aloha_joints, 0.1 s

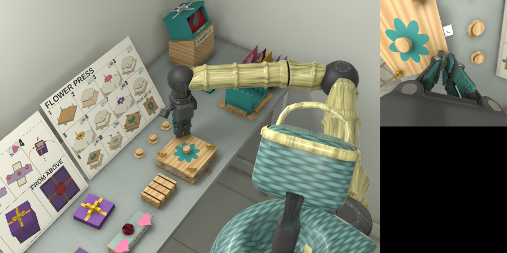R joints 94 50 86 107 93 89 -22, 723 -211 867, 0 0 -100, 98 -19 0, 7. Torso joints 535. Base. Camera -290 462 2143, 57 -40 -72, -57 -82 0
[1.649, 0.866, 1.500, 1.869, 1.618, 1.548, -0.379, 0.07, 0.535, 0.000, 0.000, 0.000]

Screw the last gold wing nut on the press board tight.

[1.664, 0.863, 1.488, 1.865, 1.627, 1.549, 0.056, 0.00, 0.530, 0.000, 0.000, 0.000]
